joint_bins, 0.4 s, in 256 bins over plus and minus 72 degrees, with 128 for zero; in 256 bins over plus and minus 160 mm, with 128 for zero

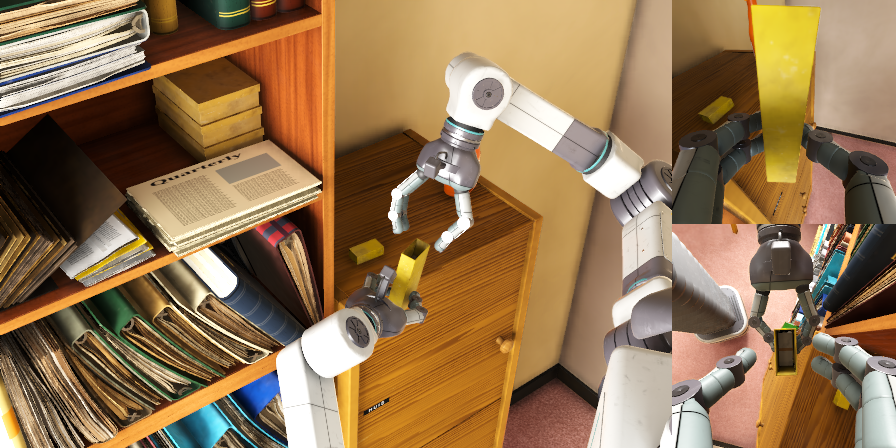R joints 127 93 -93 107 -65 103 -144, 360 -405 1430, 23 35 -91, 96 -25 14, 50, tips 0 -34 145, 12 33 147, -12 33 147. L joints 57 -15 -58 67 -92 53 -147, 381 -395 1310, -18 -92 -35, -95 25 -17, 19, tips 0 17 145, 12 -19 146, -12 -18 146. Torso joints 445. Camera 174 678 2281, 23 -76 -61, -96 -29 0

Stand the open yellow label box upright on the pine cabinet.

123 132 126 132 125 122 125 83 128 132 129 128 123 128 128 124 128 128 128 128 128 128 128 128 8 128 128 128 128 128 128 128 128 128 128
